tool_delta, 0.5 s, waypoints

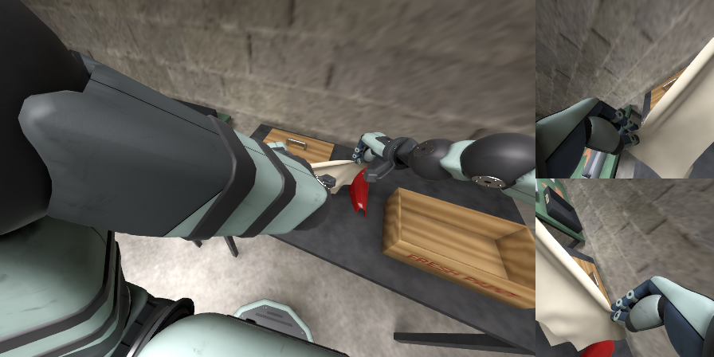R 247 339 365, -4 94 35, -14 -35 93, 0, tips 13 31 105, 21 38 104, 4 39 104, -10 38 103. L 23 341 333, -6 94 35, 14 35 -93, 0, tips 12 -28 105, 21 -40 105, 3 -41 107, -10 -38 102. Base. Camera 623, 0 76 65, 100 0 0

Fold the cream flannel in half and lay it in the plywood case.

R500501500500501500500t502516494i496492496m499497498r500500500 L499499500500500500500t503482494i496509496m501506496r500500500 B500500500
